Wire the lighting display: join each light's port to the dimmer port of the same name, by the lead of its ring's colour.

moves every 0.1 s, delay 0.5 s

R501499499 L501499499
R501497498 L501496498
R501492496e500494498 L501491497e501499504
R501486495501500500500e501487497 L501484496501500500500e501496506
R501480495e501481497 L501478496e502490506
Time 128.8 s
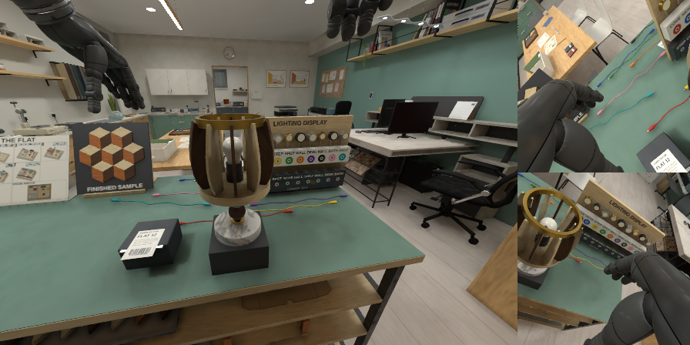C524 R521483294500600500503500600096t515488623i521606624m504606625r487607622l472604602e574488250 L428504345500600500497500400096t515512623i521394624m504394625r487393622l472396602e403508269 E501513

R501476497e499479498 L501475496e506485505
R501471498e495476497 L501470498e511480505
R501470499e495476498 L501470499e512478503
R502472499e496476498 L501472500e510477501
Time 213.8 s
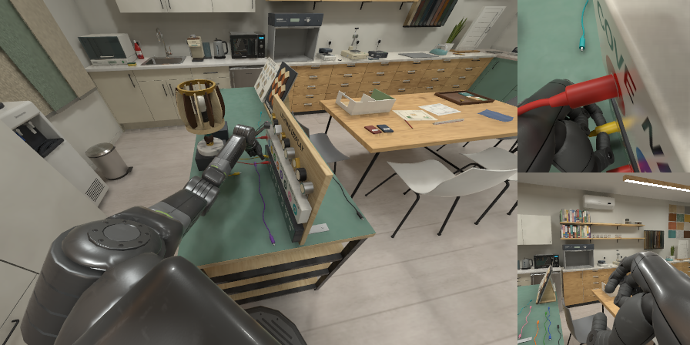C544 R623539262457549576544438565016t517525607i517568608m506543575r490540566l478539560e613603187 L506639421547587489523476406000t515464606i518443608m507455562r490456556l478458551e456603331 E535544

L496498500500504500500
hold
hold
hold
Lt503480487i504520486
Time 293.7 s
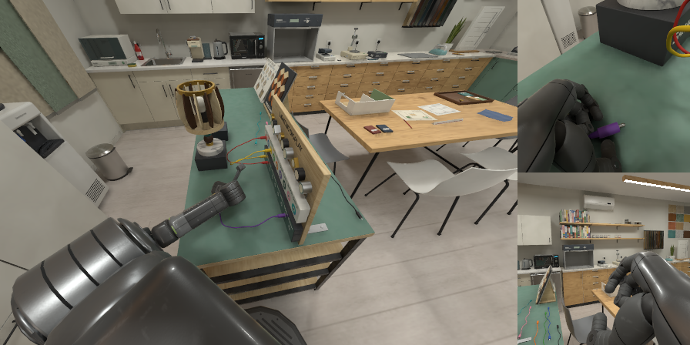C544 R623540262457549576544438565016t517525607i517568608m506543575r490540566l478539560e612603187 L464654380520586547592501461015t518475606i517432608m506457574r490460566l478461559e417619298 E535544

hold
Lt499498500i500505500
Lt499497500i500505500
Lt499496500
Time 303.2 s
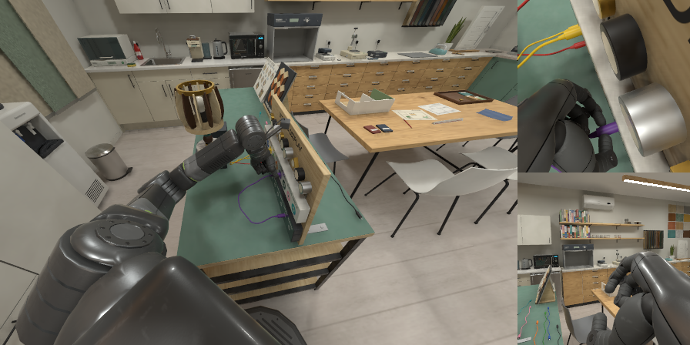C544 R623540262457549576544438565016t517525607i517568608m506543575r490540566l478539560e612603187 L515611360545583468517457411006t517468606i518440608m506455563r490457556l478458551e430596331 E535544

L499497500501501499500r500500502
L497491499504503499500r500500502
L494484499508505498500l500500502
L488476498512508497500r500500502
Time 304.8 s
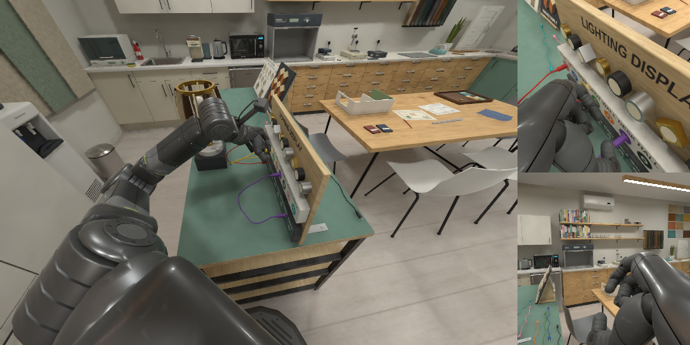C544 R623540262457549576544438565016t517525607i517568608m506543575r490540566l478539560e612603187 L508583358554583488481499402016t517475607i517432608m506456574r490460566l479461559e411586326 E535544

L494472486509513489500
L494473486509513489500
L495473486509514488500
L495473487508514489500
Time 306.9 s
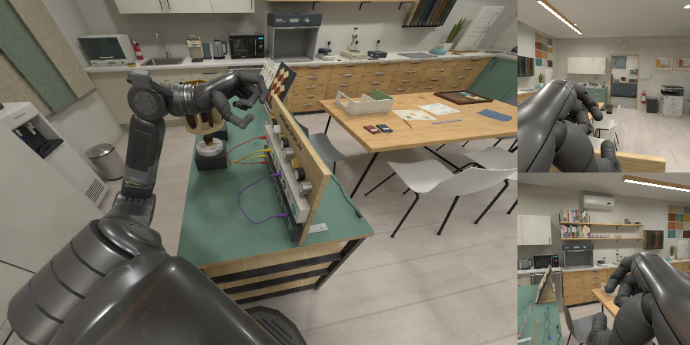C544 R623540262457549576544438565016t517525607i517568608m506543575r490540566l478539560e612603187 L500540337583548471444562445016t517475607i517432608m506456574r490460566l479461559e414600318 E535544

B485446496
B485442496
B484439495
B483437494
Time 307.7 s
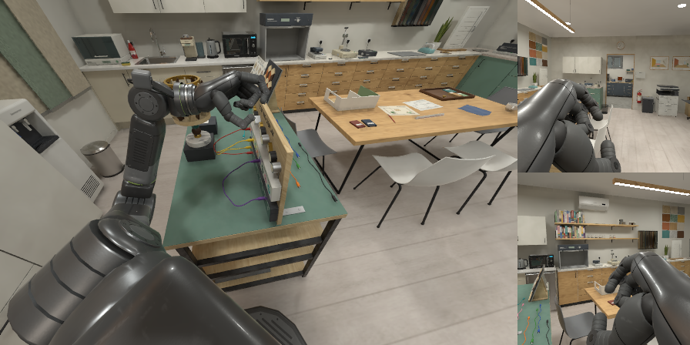C544 R623540262457549576544438565016t517525607i517568608m506543575r490540566l478539560e614603184 L501540337583548471444562445016t517475607i517432608m506456574r490460566l479461559e416600316 E535544

B489461496
B492471497
B495481499
B498491500
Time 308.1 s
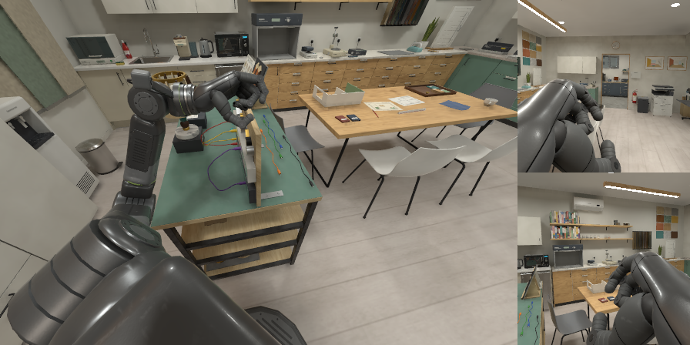C544 R623540262457549576544438565016t517525607i517568608m506543575r490540566l478539560e613603185 L500540337582548471444562445016t517475607i517432608m506456574r490460566l479461559e415601317 E535544

B503495498
B511493495
B521486492
B529480488
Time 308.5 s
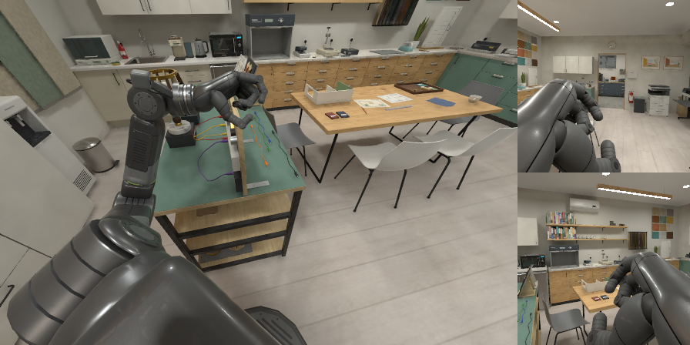C544 R623540263457549576544438565016t517525607i517568608m506543575r490540566l478539560e611603188 L500540337583548471444562445016t517475607i517432608m506456574r490460566l479461559e413601319 E535544

B537473484
B543468482
B549464480
B552463478
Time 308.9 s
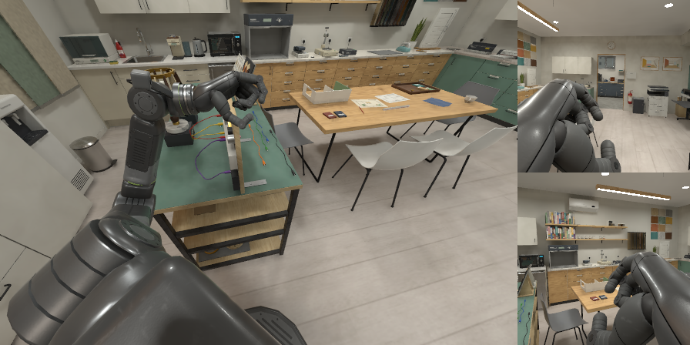C544 R623539263457549576544438565016t517525607i517568608m506543575r490540566l478539560e616603188 L501540337583548471445562445016t517475607i517432608m506456574r490460566l479461559e418600320 E535544

B555460477
B556459477
B556459477
B553462477
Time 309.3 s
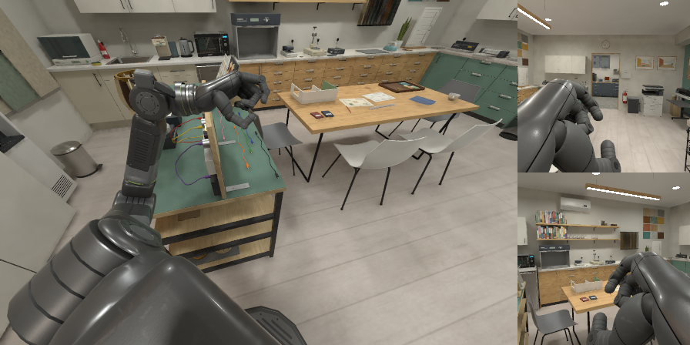C544 R624540262457549576544438565016t517525607i517568608m506543575r490540566l478539560e615603188 L501540337583548471444562445016t517475607i517432608m506456574r490460566l479461559e418600321 E535544

B550464479
B546467481
B540471484
B533476486
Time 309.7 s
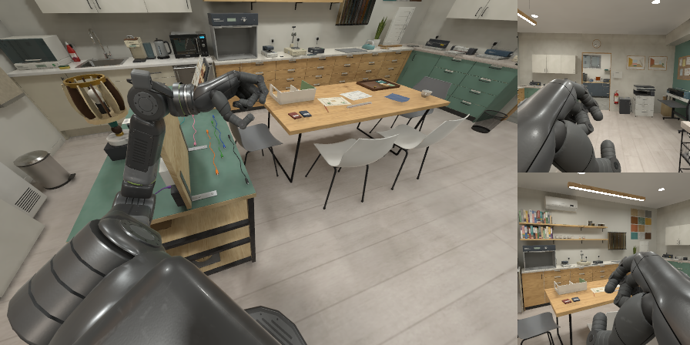C544 R623540262457549576544438565016t517525607i517568608m506543575r490540566l478539560e615603187 L500540337583548471444562445016t517475607i517432608m506456574r490460566l479461559e418600320 E535544

B525482489
B517488493
B508495497
B504498501
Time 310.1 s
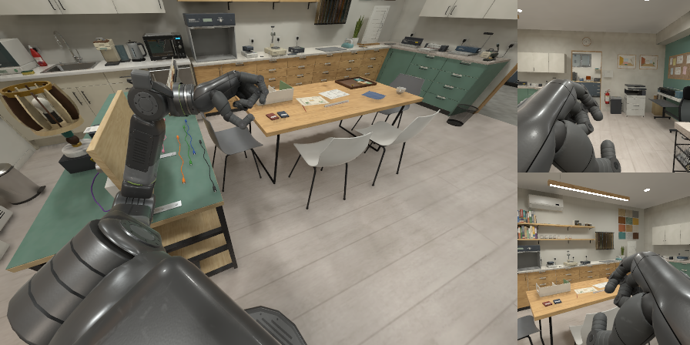C544 R623540262457549576544438565016t517525607i517568608m506543575r490540566l478539560e613603187 L500540337582548470444562445016t517475607i517432608m506456574r490460566l479461559e416600319 E535544

B507497507
B515494513
B523491519
B530487525
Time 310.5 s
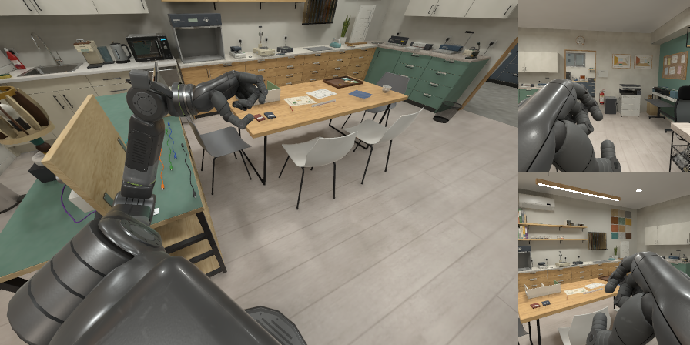C544 R623540262457549576544438565016t517525607i517568608m506543575r490540566l478539560e611603187 L500540337582548470444562445016t517475607i517432608m506456574r490460566l479461559e412601318 E535544

B537484531
B543483536
B549481540
B552480543
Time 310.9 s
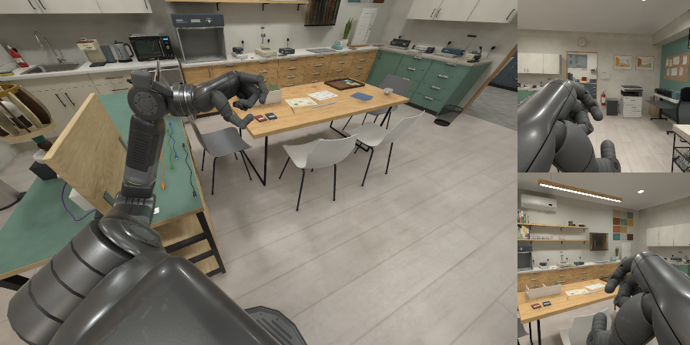C544 R623539262457549576544438565016t517525607i517568608m506543575r490540566l478539560e616603190 L501540337583548471444563445016t517475607i517432608m506456574r490460566l479461559e416600320 E535544

B556478547
B561477551
B564476554
B568475556
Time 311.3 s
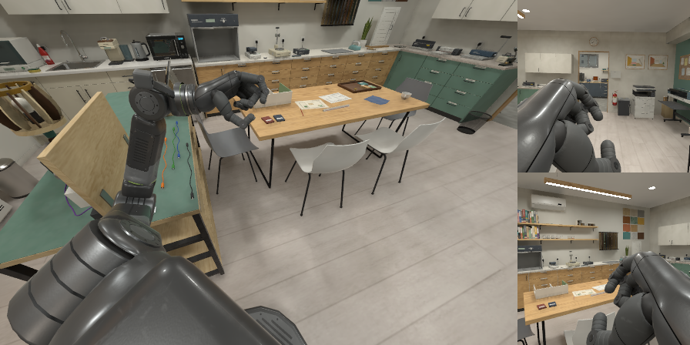C544 R623540263457549576544438565016t517525607i517568608m506543575r490540566l478539560e615603191 L501540337583548471444562445016t517475607i517432608m506456574r490460566l479461559e415600319 E535544

B568474556
B570474558
B569474558
B568475557
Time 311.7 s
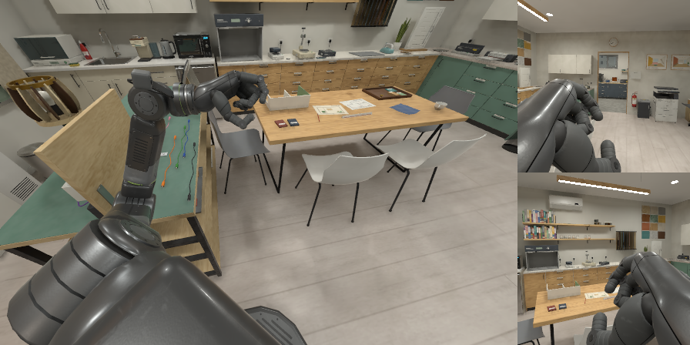C544 R623539262457549576544438565016t517525607i517568608m506543575r490540566l478539560e617603192 L501540337583548471444562445016t517475607i517432608m506456574r490460566l479461559e416601320 E535544

B567475556
B565476554
B561477551
B559477549
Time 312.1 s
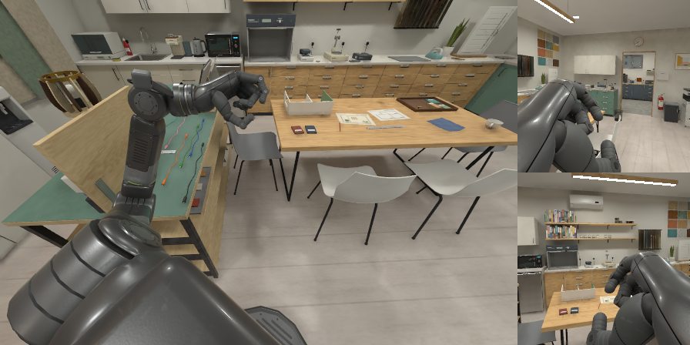C544 R623540262457549576544438565016t517525607i517568608m506543575r490540566l478539560e615603192 L500540337583548471444562445016t517475607i517432608m506456574r490460566l479461559e415601319 E535544

B553479545
L498499500 B548481540
B543483536
B537485531
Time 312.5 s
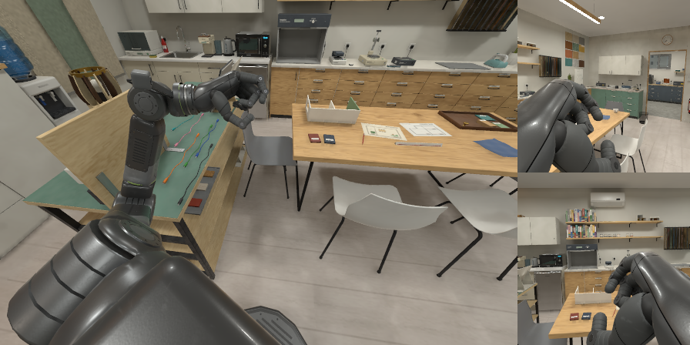C544 R623540262457549576544438565016t517525607i517568608m506543575r490540566l478539560e615603191 L500540337582548471444562445016t517475607i517432608m506456574r490460566l479461559e415601319 E535544

B531487526
B524490520
B517493514
B510496509
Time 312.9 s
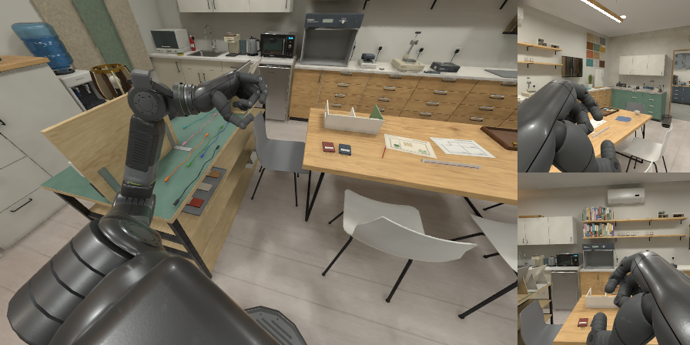C544 R623540262457549576544438565016t517525607i517568608m506543575r490540566l478539560e614603189 L500540337582548470444562445016t517475607i517432608m506456574r490460566l479461559e414600318 E535544

B505500504
B507504507
B516510515
B527516526
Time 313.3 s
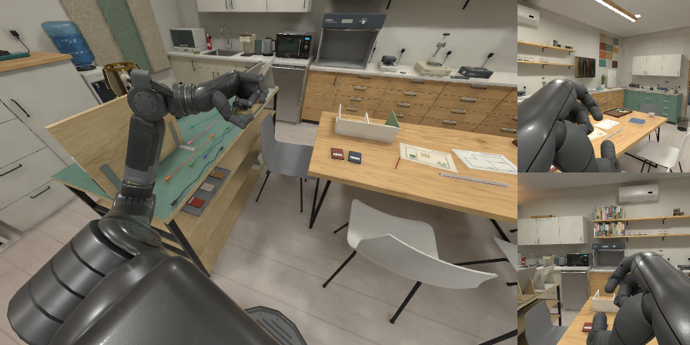C544 R623540262457549576544438565016t517525607i517568608m506543575r490540566l478539560e612603187 L500540337582548470444562445016t517475607i517432608m506456574r490460566l479461559e413600318 E535544

B536522534
B543526541
B550530548
B554533552
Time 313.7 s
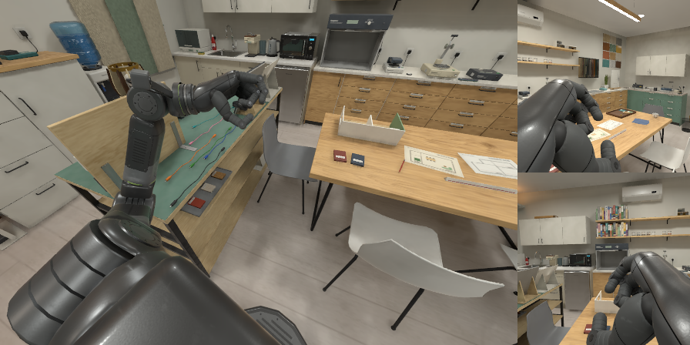C544 R623539262457549576544438565016t517525607i517568608m506543575r490540566l478539560e613603191 L500540337583548471444562445016t517475607i517432608m506456574r490460566l479461559e413601321 E535544

B557536555
B558537556
B557536556
B554534553
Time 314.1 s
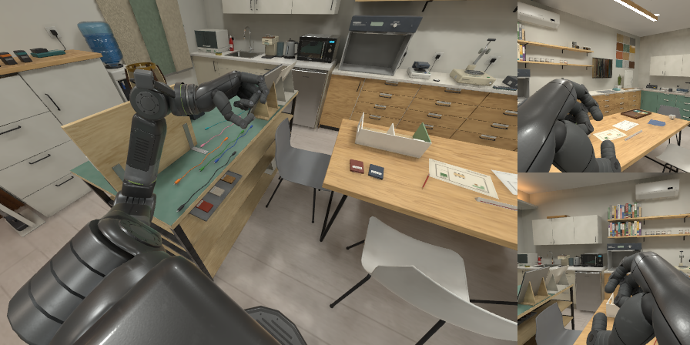C544 R623540263457549576544438565016t517525607i517568608m506543575r490540566l478539560e613603193 L501540338582548471444562445016t517475607i517432608m506456574r490460566l479461559e412600321 E535544

B550531548
B545527543
B538523536
B529517528
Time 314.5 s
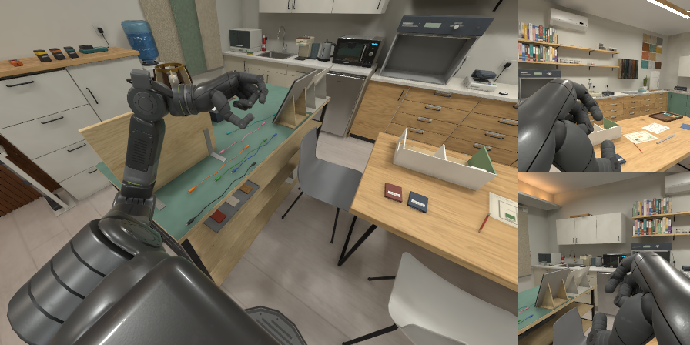C544 R623540262457549576544438565016t517525607i517568608m506543575r490540566l478539560e613603193 L500540337583548471444562445016t517475607i517432608m506456574r490460566l479461559e412600320 E535544

B520512519
B509506510
hold
hold
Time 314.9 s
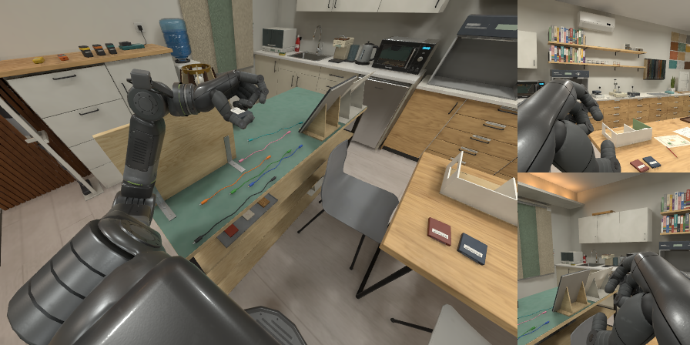C544 R623540262457549576544438565016t517525607i517568608m506543575r490540566l478539560e612603189 L500540337583548470444562445016t517475607i517432608m506456574r490460566l479461559e413600318 E535544

hold
hold
hold
hold
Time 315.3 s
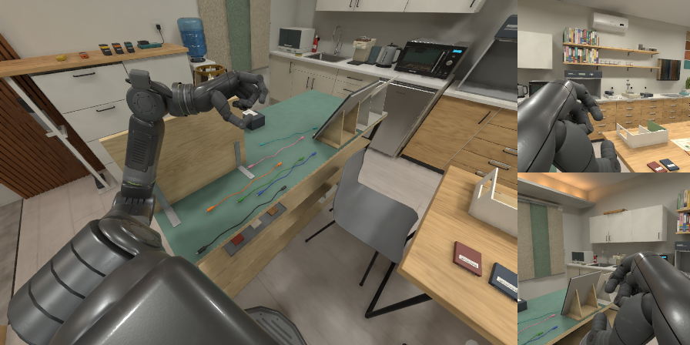C545 R623540262457549576544438565016t517525607i517568608m506543575r490540566l478539560e612603185 L500540336583548470444562445016t517475607i517432608m506456574r490460566l479461559e413600317 E535544

hold
hold
hold
hold
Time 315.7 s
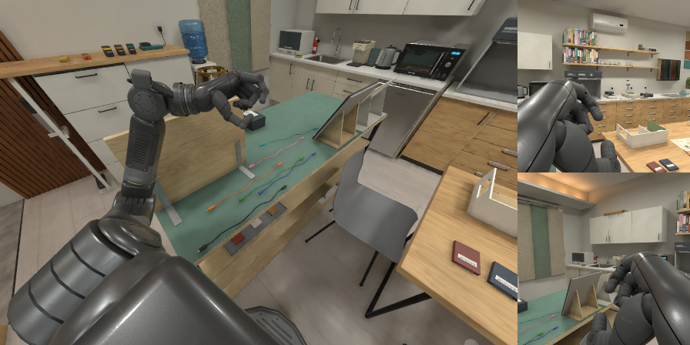C544 R623540262457549576544438565016t517525607i517568608m506543575r490540566l478539560e612603188 L500540337583548471444562445016t517475607i517432608m506456574r490460566l479461559e414600319 E535544

L503506509499496502500
L507514518499492503500
L511523529498487505500
L514529535497483506500
